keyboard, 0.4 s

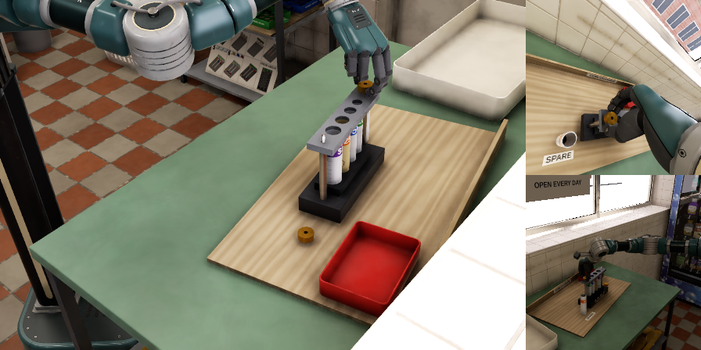R 151 567 979, 0 100 0, 52 0 -86, 26, tips 15 26 124, 24 68 125, 6 67 125, -10 40 66, -22 39 59. Base. Camera 748, -3 61 79, 100 5 0

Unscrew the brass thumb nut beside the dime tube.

> a1 r1 e9 x19 thumb 1 10 -3 index -1 -4 -1 middle 0 -4 -1 ring 0 0 -3 little 1 0 -2
